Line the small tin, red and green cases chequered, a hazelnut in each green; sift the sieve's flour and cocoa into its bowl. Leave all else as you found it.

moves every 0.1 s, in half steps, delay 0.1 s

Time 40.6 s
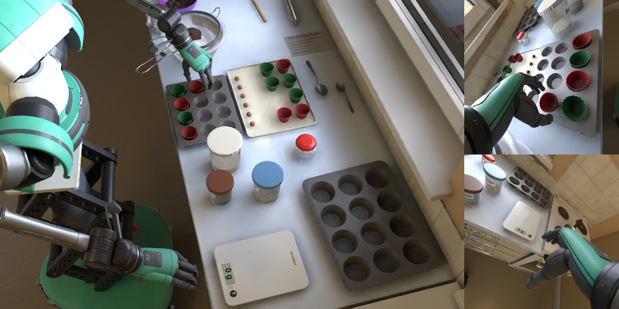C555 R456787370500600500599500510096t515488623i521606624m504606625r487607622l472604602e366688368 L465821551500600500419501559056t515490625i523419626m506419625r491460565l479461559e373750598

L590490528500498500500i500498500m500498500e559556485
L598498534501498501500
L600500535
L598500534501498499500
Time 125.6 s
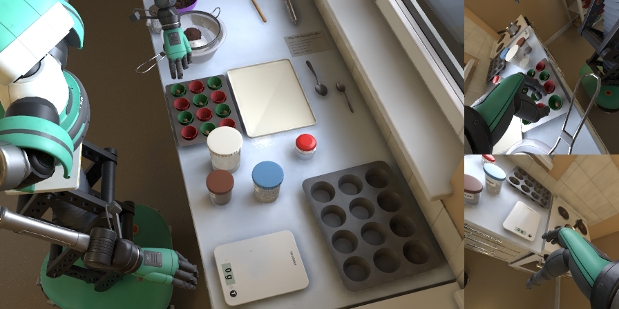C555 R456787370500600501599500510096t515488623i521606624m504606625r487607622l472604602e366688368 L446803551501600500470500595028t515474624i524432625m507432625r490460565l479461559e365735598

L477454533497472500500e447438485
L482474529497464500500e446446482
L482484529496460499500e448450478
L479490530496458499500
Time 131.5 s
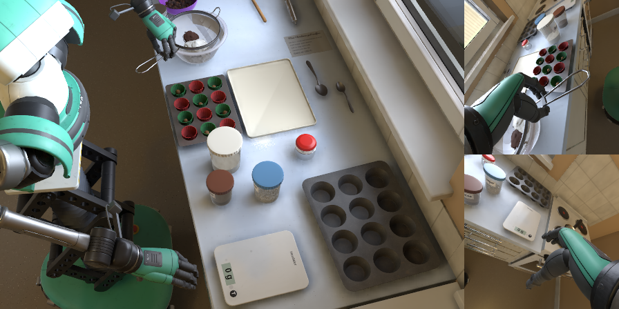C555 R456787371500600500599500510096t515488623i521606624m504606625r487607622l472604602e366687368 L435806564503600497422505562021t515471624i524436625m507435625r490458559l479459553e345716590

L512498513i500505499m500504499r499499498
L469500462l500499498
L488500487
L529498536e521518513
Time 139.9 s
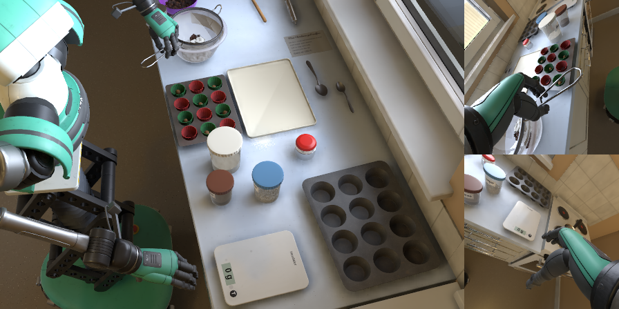C555 R456787371500600500599500510096t515488623i521606624m504606625r487607622l472604602e366688368 L436806565503600497422505562016t515468624i524439626m507437625r490459564l479461558e345716590

L528498535
L491500486r500500501
L472502465t499500500i500499500
L509498514t500499500i500501500
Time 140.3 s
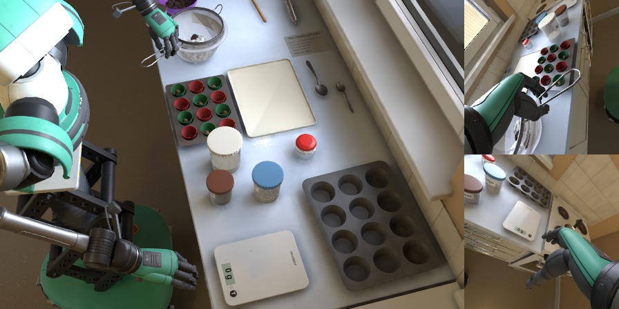C555 R456787371500600500599500510096t515488623i521606624m504606625r487607622l472604602e366688368 L436806565503600496422505562016t515468624i524439626m507437625r490459565l479461558e346716590

L532498539
L500500497
L472500465
L485498481
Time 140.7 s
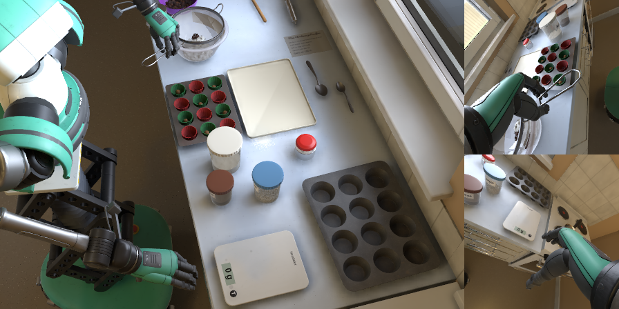C555 R456787371500600500599500510096t515488623i521606624m504606625r487607622l472604602e366688368 L437807566503600496422505562015t515468625i524439626m507437625r490459565l479461558e346716590

L506498508
L511498512
hold
L501500501
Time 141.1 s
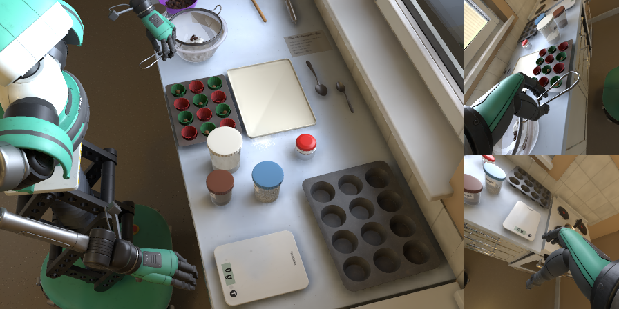C555 R456787370500600501599500510096t515488623i521606624m504606625r487607622l472604602e366688368 L437806566504600497422505562015t515468625i524439626m507437625r490459565l479461558e346717590

hold
hold
hold
hold
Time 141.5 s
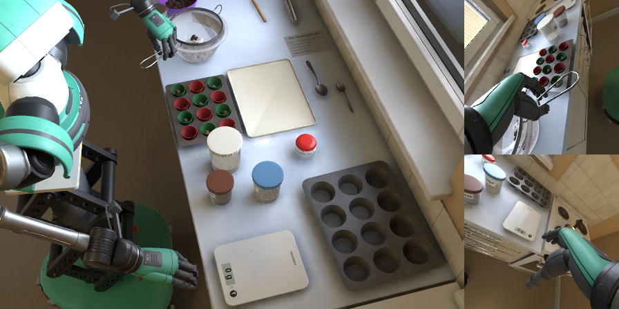C555 R456787370500600501599500510096t515488623i521606624m504606625r487607622l472604602e366688368 L437806567504600497422505562015t515468625i524439626m507437625r490459565l479461558e346717591

L491500486
L486500482
L509498514
L533498545
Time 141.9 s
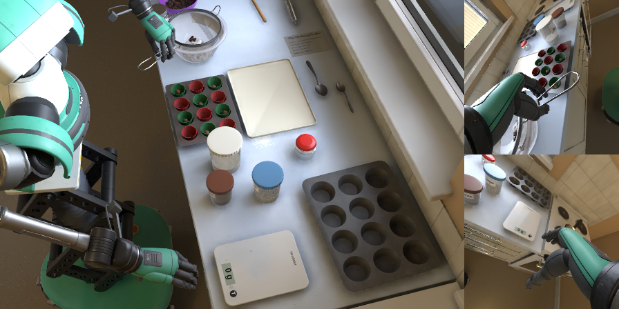C555 R456787370500600500599500510096t515488623i521606624m504606625r487607622l472604602e366688368 L435806565503600497422505562015t515468625i524439626m507437625r490459565l479461558e346717590

L505500507
L467500455
L488498484m500501500
L528498538
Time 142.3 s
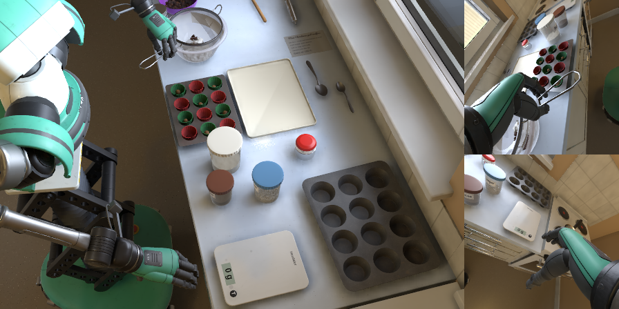C555 R456787371500600500599500510096t515488623i521606624m504606625r487607622l472604602e366688368 L435806564503600497422505562015t515468625i524439626m507437625r490459565l479461558e345717590

L511500515
L472502462e486474485
L491500486e497486495
L528498538e518520513
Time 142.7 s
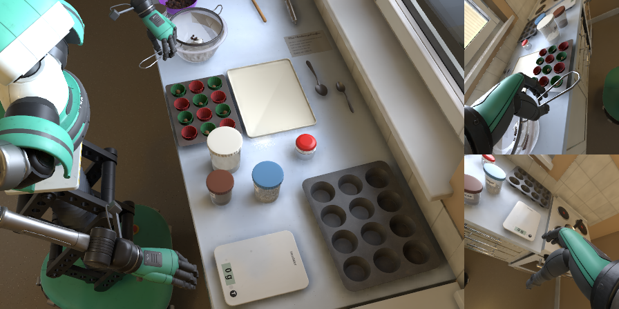C555 R456787371500600500599500510096t515488623i521606624m504606625r487607622l472604602e366688368 L435807564503600497422505562015t515468625i524439626m507438625r490459565l479461558e346716590

L511498512e506508505
L471500461e484478485
L489498488e494492495
L529498539e516522515
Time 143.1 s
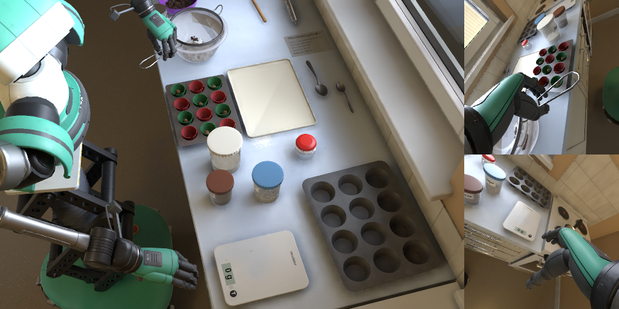C555 R456787371500600500599500510096t515488623i521606624m504606625r487607622l472604602e366688368 L435806564503600497422505562015t515468625i524439626m507438625r490459565l479461558e346716590

L512498513e506508505
L471500461e484478485
L488500487i499501499e494492495
L529498539
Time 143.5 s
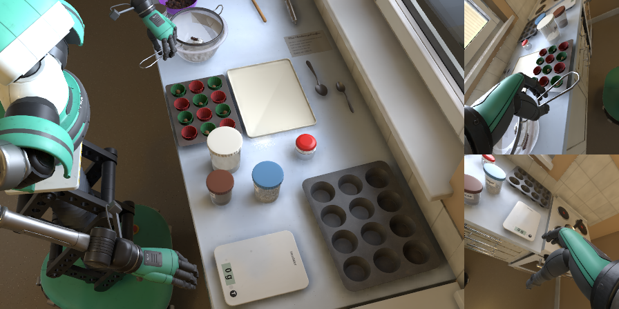C555 R456787371500600500599500510096t515488623i521606624m504606625r487607622l472604602e366687368 L435806564503600497422505562015t516468625i524439626m507438625r490459565l479461558e346716590

L511500512
L471500461i500501500
L491500486
L529498539
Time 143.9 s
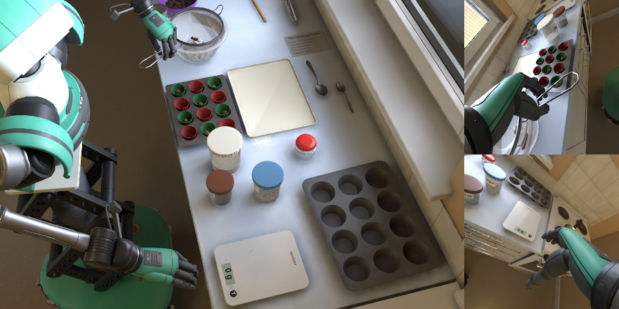C555 R456787371500600500599500510096t515488623i521606624m504606625r487607622l472604602e366687368 L435806564503600497422505562014t515468625i523440625m507438625r490459565l479461558e346716590

L511498512
L471500461
L489500488
L529498539
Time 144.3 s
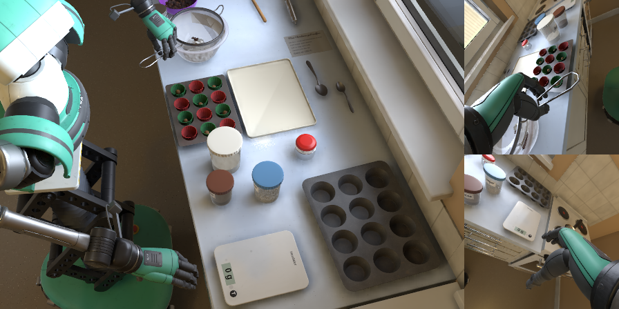C555 R456787371500600500599500510096t515488623i521606624m504606625r487607622l472604602e366687368 L435807564503600497422505562014t515468625i524440625m507438625r490459565l479461558e345717590

L511498512
L471500461
L489500488e497488495
L529498539e521516513
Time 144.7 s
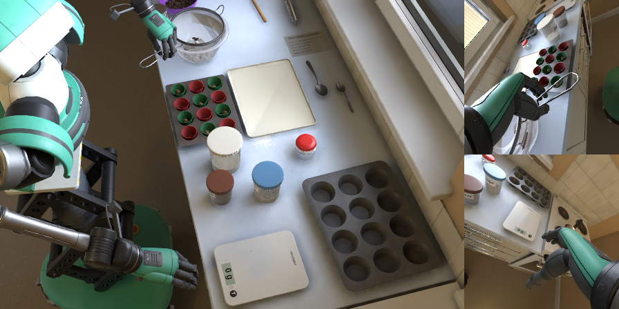C555 R456787371500600500599500510096t515488623i521606624m504606625r487607622l472604602e366687368 L435806564503600496422505562014t515468625i524440625m507438625r490459565l479461558e345717590

L511498512
L471500461
L488500487
L529498539
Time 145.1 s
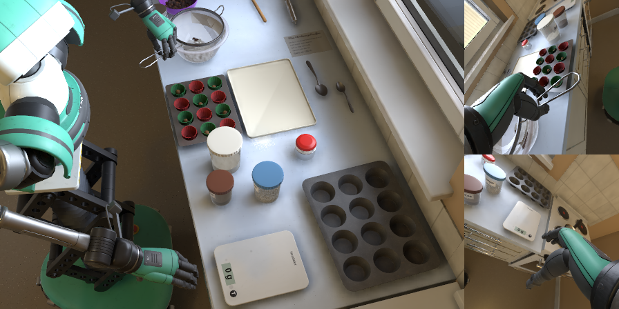C555 R456787371500600500599500510096t515488623i521606624m504606625r487607622l472604602e366688368 L435806564503600497422505562014t515468625i524440625m507438625r490459565l479461558e346716590

L512498513
L471500461
L488500487
L529498539
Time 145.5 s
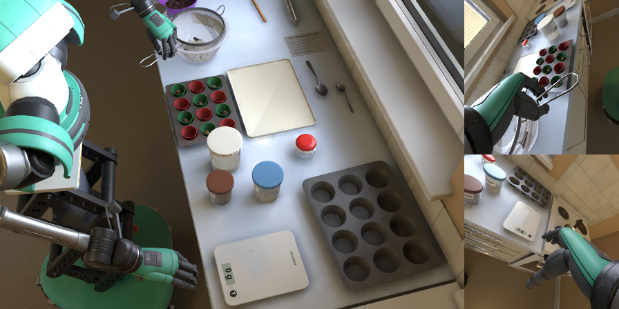C555 R456787371500600500599500510096t515488623i521606624m504606625r487607622l472604602e366688368 L435806564503600497422505562014t515468625i524440625m507438625r490459565l479461558e345716590

L518498522
L478502470
L477500469
L500498500
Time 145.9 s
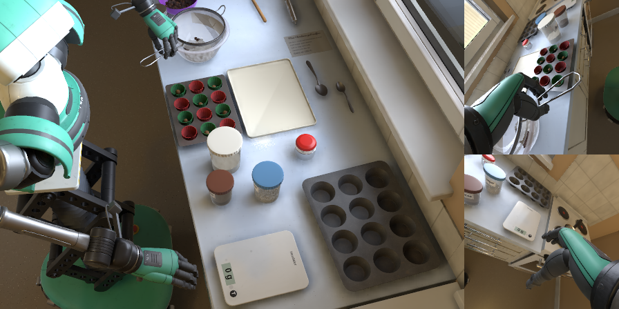C555 R456787371500600500599500510096t515488623i521606624m504606625r487607622l472604602e366688368 L436807565503600497422505562014t515468625i524440625m507438625r490459565l479461558e345717590

L511498515
hold
hold
hold
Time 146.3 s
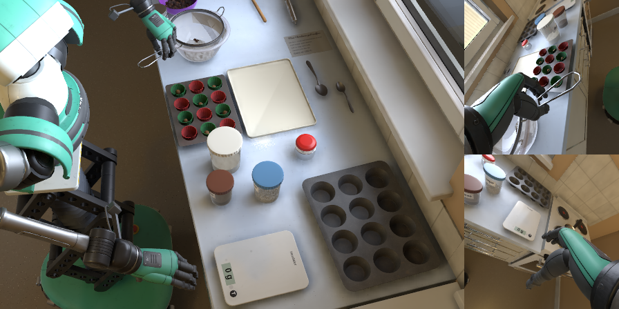C555 R456787370500600500599500510096t515488623i521606624m504606625r487607622l472604602e366688368 L437806567504600497422505562014t515468625i524440625m507438625r490459565l479461558e346718591

hold
hold
hold
hold
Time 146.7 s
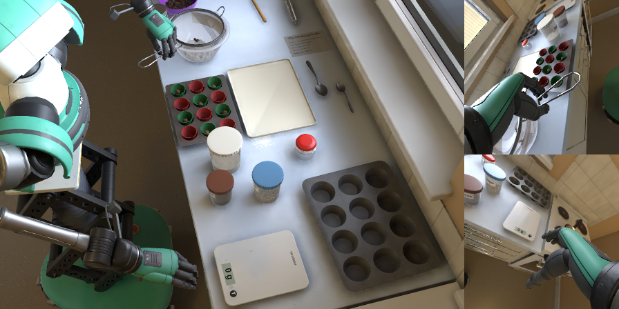C555 R456787370500600501599500510096t515488623i521606624m504606625r487607622l472604602e366688368 L437806567504600497422505562014t515468625i524440625m507438625r490459565l479461558e346718591

L489500488
L486498482
L511498512e510502504
L535498542e524518516
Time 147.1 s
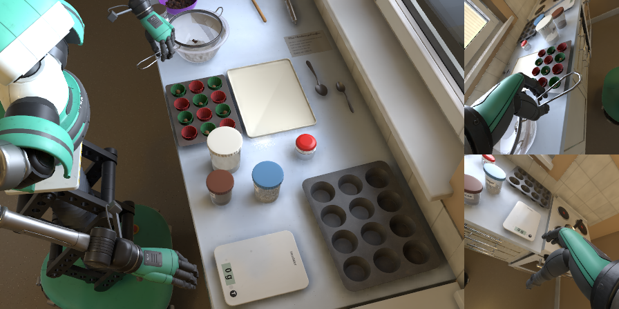C555 R456787370500600500599500510096t515488623i521606624m504606625r487607622l472604602e366688368 L435806565503600497422505562014t515468625i524440625m507438625r490459565l479461558e346717590

L505500507e503502503
L466500457e479476484
L486500485e494492495
L529498536e519522514
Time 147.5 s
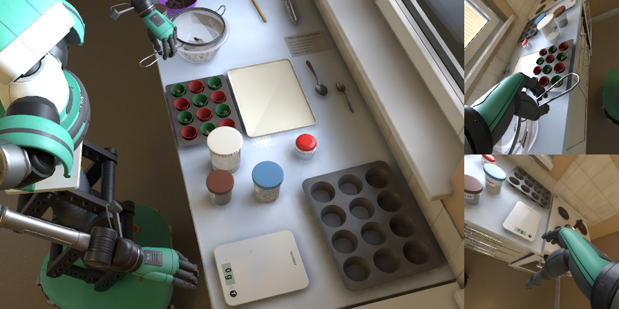C555 R457787371500600500599500510096t515488623i521606624m504606625r487607622l472604602e366687368 L435807564503600497422505562014t515468625i524440625m507438625r490459565l479461558e346716590

L512498513e506508505
L471500464e482478484
L489500488e493492493
L531498538e519522514
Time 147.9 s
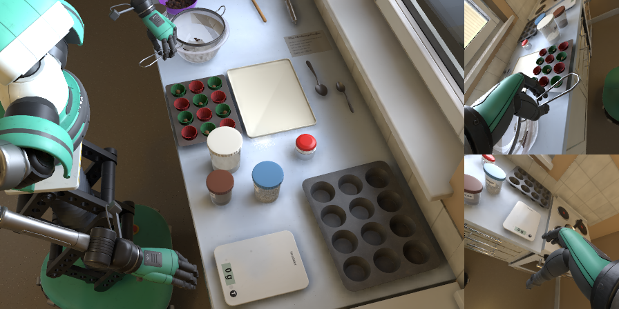C555 R456787371500600500599500510096t515488623i521606624m504606625r487607622l472604602e366688368 L435806564503600497422505562014t515468625i524440625m507438625r490459565l479461558e346716590

L511498512
L469500462
L488500487
L531498538
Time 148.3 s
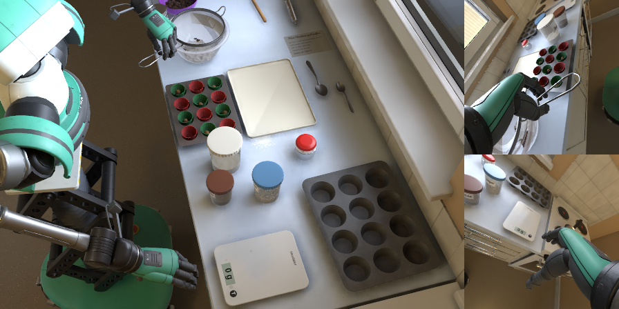C555 R456787371500600500599500510096t515488623i521606624m504606625r487607622l472604602e366688368 L435807564503600497422505562014t515468625i524440625m507438625r490459565l479461558e345716590

L511498512
L469500459
L483500480
L523498528
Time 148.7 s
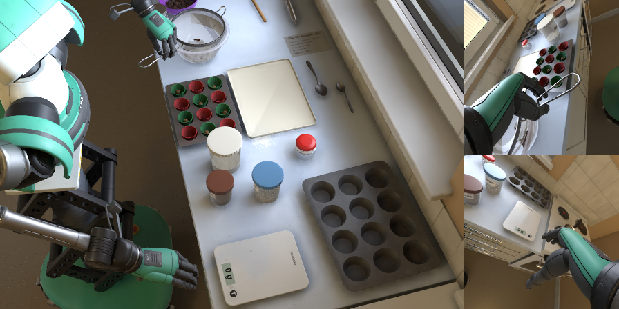C555 R456787371500600500599500510096t515488623i521606624m504606625r487607622l472604602e366688368 L435806564503600497422505562014t515468625i524440625m507438625r490459565l479461558e345716590

L525498530
L500500500
L488500487
hold
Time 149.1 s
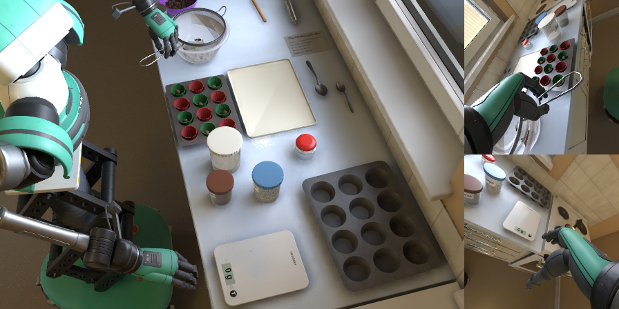C555 R456787371500600500599500510096t515488623i521606624m504606625r487607622l472604602e366688368 L437806567503600497422505562014t515468625i524440625m507438625r490459565l479461558e346718591

hold
hold
hold
hold
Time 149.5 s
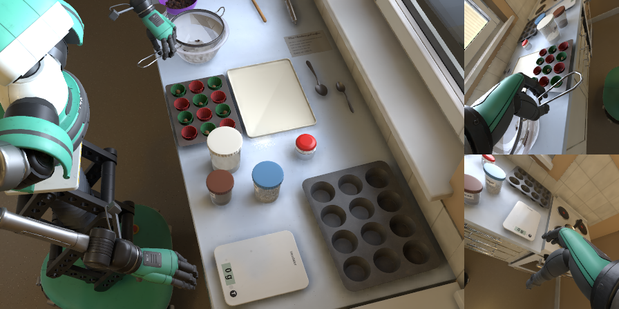C555 R456787370500600501599500510096t515488623i521606624m504606625r487607622l472604602e366688368 L437806567504600497422505562014t515468625i524440625m507438625r490459565l479461558e346718591

hold
hold
hold
hold
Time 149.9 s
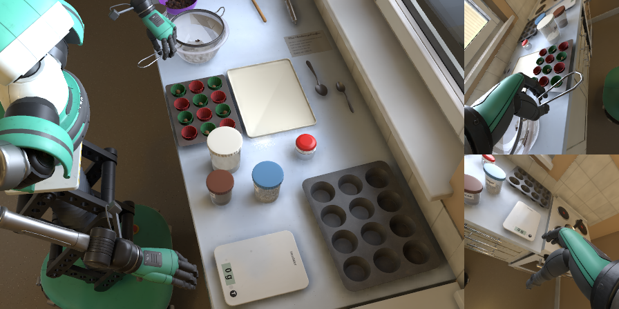C555 R456787370500600500599500510096t515488623i521606624m504606625r487607622l472604602e366688368 L437806567504600497422505562014t515468625i524440625m507438625r490459565l479461558e346718591

L500506500
L500510500
Lt500501500i500499500m500499500
Lt500502500i500498500m500498500
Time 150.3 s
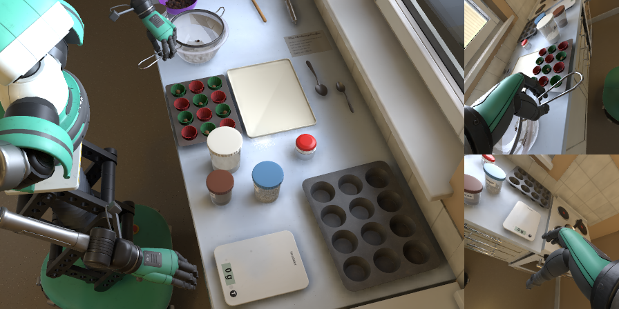C555 R456787370500600500599500510096t515488623i521606624m504606625r487607622l472604602e366688368 L437808567503600497422505562014t515468625i524440625m507438625r490459565l479461558e346718591

Lt500503500i500497500m500497500
Lt500503500i500497500m500497500
Lt500506500i500492500m500493500
L501496501t500510500i500488500m500489500r500500501l500500501
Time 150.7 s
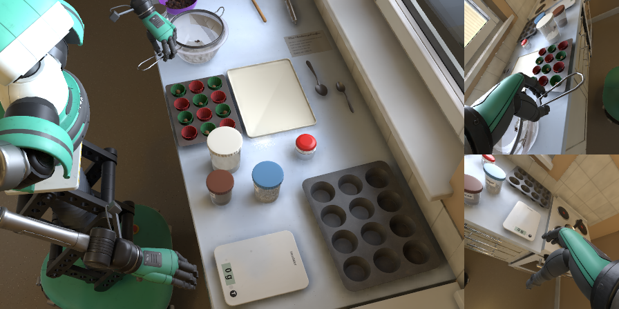C555 R456787370500600501599500510096t515488623i521606624m504606625r487607622l472604602e366688368 L437807567504600497422505562020t515471625i524437625m507435625r490459565l479461558e346718591

L500482500m500492500
L499462501
L495438503e475476480
L489420509t500501500i500499500m500499500e464472474
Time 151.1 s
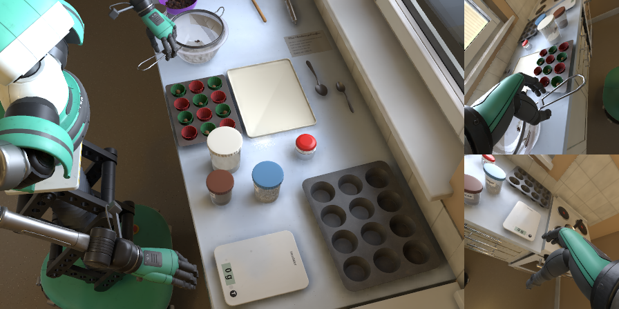C555 R456787370500600500599500510096t515488623i521606624m504606625r487607622l472604602e366688368 L437802567504600497422505562040t515480625i524426625m507426625r490459566l479461559e343715589

L474414520t500507500i500494500m500494500e451476465
L462420531t500512500i500488500m500488500
L462440531t500514500i500487500m500486500
L472458523i500491500e461514481
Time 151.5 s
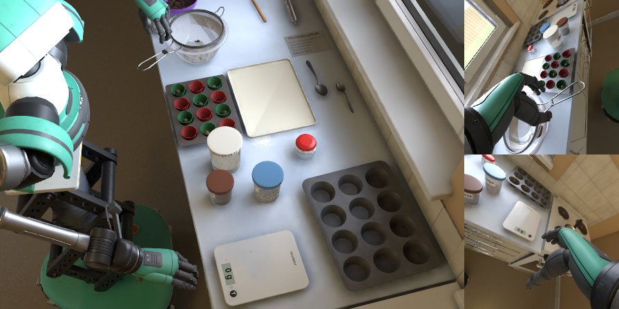C555 R456787370500600501599500510096t515488623i521606624m504606625r487607622l472604602e366688368 L431786571504600497422505562056t515488625i524417626m507417625r490459566l479461559e333712581

L485480514
hold
hold
L501500499
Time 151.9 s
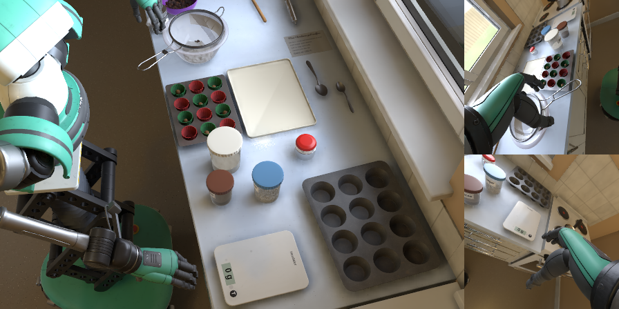C555 R456787370500600500599500510096t515488623i521606624m504606625r487607622l472604602e366688368 L428782574504600497422505562070t515496625i524411626m507410625r490459566l479461559e330714580

hold
hold
hold
hold
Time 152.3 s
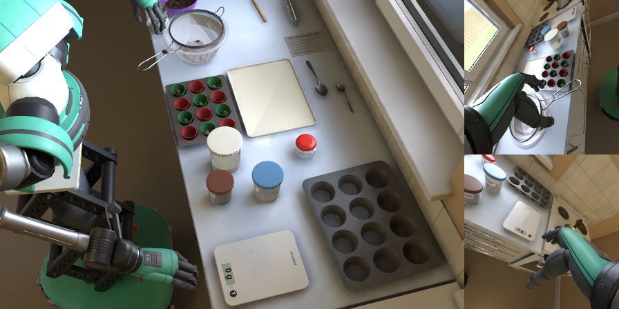C555 R456787370500600501599500510096t515488623i521606624m504606625r487607622l472604602e366688368 L428782574504600497422505562070t515496625i524411626m507410625r490459566l479461559e330714580

hold
hold
hold
hold
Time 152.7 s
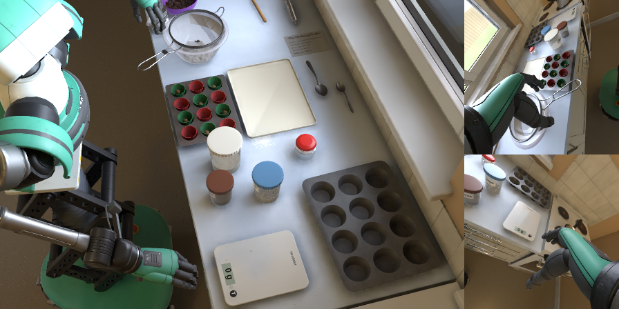C555 R456787370500600500599500510096t515488623i521606624m504606625r487607622l472604602e366688368 L428782574503600497422505562070t515496625i524411626m507410625r490459566l479461559e330714580

done
